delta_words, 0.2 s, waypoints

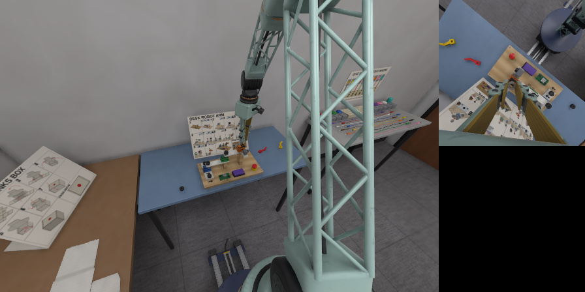R 148 589 743, 0 100 0, -66 0 -75, 22. Base. Camera 826, 0 66 75, 100 0 0

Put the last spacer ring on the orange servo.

R down 5 tipaway 0 close 21 B500500500
